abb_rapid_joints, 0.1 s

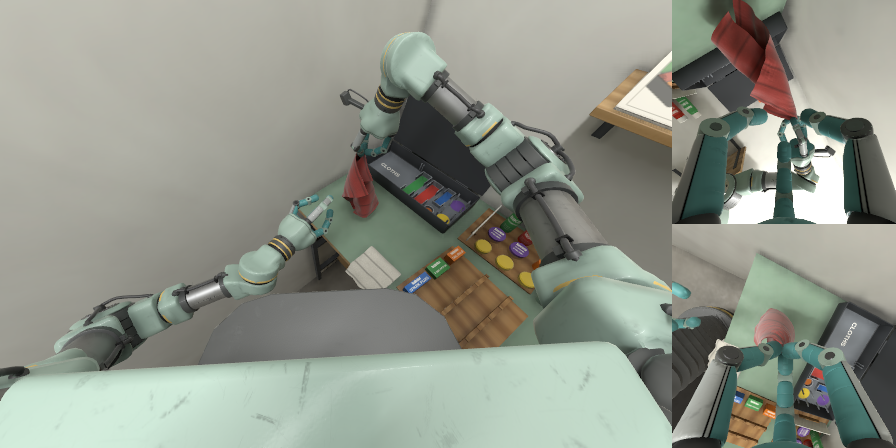R joints 73 24 -57 86 111 -121 152, 601 -108 1080, 19 19 -96, 54 -84 -6, 0, tips 0 -11 144, 6 2 142, -4 4 142. L joints 26 36 -68 122 -27 -42 -3, 483 8 1008, 80 -60 -6, 60 80 -2, 44, tips 0 30 147, 26 -15 146, -26 -15 146. Torso joints 469. Base. Head -3 56. Camera 97 -4 1492, 55 -3 -83, -5 -100 0
T_ROB_R: MoveAbsJ [73.1,24.1,-57.3,85.7,110.6,-121.2,152.1], vmax, fine, tool0;
T_ROB_R: g_MoveTo 0.0;
T_ROB_R: Set_thumb [0.0,-11.3,144.1];
T_ROB_R: Set_index [5.8,2.5,142.4];
T_ROB_R: Set_middle [-3.9,4.3,141.8];
T_ROB_L: MoveAbsJ [26.1,36.1,-67.7,121.6,-27.4,-41.8,-3.4], vmax, fine, tool0;
T_ROB_L: g_MoveTo 44.2;
T_ROB_L: Set_thumb [0.0,30.1,146.6];
T_ROB_L: Set_index [26.2,-14.8,146.4];
T_ROB_L: Set_middle [-26.2,-14.9,146.2];
Set_torso [468.6];
Set_base [0.0,0.0,0.0];
Set_head [-3.0,56.1];

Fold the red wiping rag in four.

T_ROB_R: MoveAbsJ [74.9,21.7,-60.1,81.7,110.9,-123.6,153.4], vmax, fine, tool0;
T_ROB_R: g_MoveTo 18.1;
T_ROB_R: Set_thumb [0.0,10.6,130.1];
T_ROB_R: Set_index [-17.9,-10.1,123.0];
T_ROB_R: Set_middle [17.6,-10.7,122.2];
T_ROB_L: MoveAbsJ [25.4,35.1,-66.6,121.5,-28.8,-41.6,-2.5], vmax, fine, tool0;
T_ROB_L: g_MoveTo 44.3;
T_ROB_L: Set_thumb [0.0,30.2,146.6];
T_ROB_L: Set_index [26.4,-14.8,146.4];
T_ROB_L: Set_middle [-26.3,-14.9,146.1];
Set_base [0.0,-0.1,0.0];
